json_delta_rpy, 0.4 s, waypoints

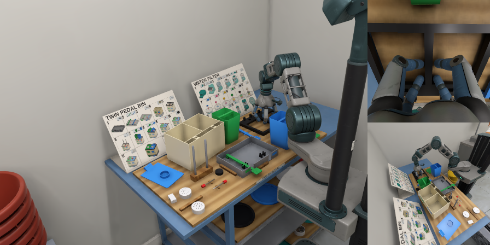R 603 -286 34, 2 1 -100, 70 71 2, 39, tips 0 -29 157, 31 0 157, 0 29 157, -31 0 157. Base. Camera -431 1003 926, 72 -50 -48, -61 -79 -10

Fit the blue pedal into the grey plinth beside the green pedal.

{"arm": {"position": {"x": -0.4, "y": -0.5, "z": 5.3}, "rotation": {"roll": -0.3, "pitch": 0.3, "yaw": -0.1}, "grip": 0.15, "thumb": {"thumb_x": 0.0, "thumb_y": -1.3, "thumb_z": 0.9}, "index": {"index_x": -0.6, "index_y": 0.0, "index_z": 0.4}, "middle": {"middle_x": 0.0, "middle_y": 1.7, "middle_z": 0.7}, "ring": {"ring_x": 0.1, "ring_y": 0.0, "ring_z": 0.9}}}
